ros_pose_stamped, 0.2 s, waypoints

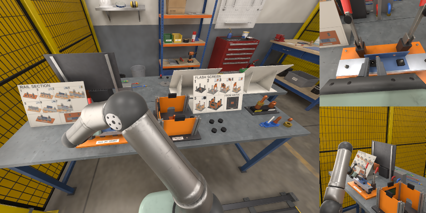R 492 452 107, 76 -2 -64, -3 -100 0, 17. Base. Camera 15 138 659, 74 -10 -67, -14 -99 0
pose: {position: {x: 0.4925, y: 0.4517, z: 0.1066}, orientation: {x: 0.907, y: -0.014, z: 0.422, w: 0.007}}
gripper: {position: 0.0175}
base: {forward: 0.0000, left: 0.0000, turn_left: 0.000}

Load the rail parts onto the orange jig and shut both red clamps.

pose: {position: {x: 0.4925, y: 0.4517, z: 0.0966}, orientation: {x: 0.907, y: -0.014, z: 0.421, w: 0.007}}
gripper: {position: 0.0104}
base: {forward: 0.0001, left: 0.0003, turn_left: 0.000}
